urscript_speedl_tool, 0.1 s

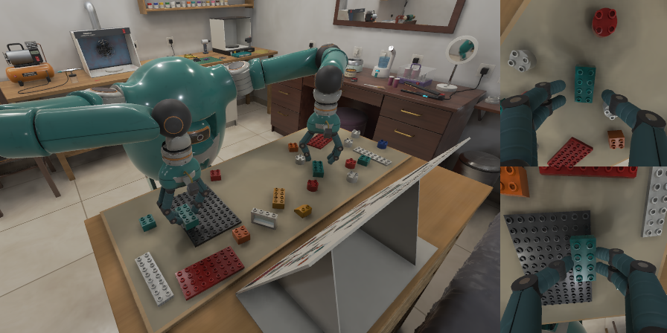R -159 423 439, -4 100 -3, -81 -5 -59, 25, tips 0 -21 145, 12 22 146, -12 22 146. L 206 421 671, 3 100 -1, -99 3 14, 48, tips 0 33 146, 12 -32 147, -12 -32 147. Base. Camera 1334, -1 56 83, 100 2 0

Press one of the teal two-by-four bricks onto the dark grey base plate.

speedl(in_tool([-0.003, -0.004, 0.035, 0.03, 0.03, -0.01]), a=5) # right
rq_move(234) # right
set_thumb([0.000, 0.000, 0.000]) # right
set_index([0.000, 0.000, 0.000]) # right
set_middle([0.000, 0.000, 0.000]) # right
speedl(in_tool([0.000, 0.000, 0.000, 0.00, 0.00, 0.00]), a=5) # left
rq_move(157) # left
set_thumb([0.000, 0.000, 0.000]) # left
set_index([0.000, 0.000, 0.000]) # left
set_middle([0.000, 0.000, 0.000]) # left
set_base([0.000, 0.000, 0.00])
